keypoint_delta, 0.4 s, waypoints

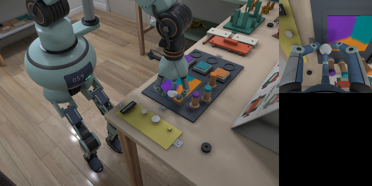R 68 503 523, 0 100 0, 96 0 29, 32, tips 0 -24 147, 21 13 146, -20 12 146. Base. Camera 541, -6 69 73, 100 9 0

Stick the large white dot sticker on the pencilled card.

R542503546505500503496500500t500500500i500499500m500500499 B499500500
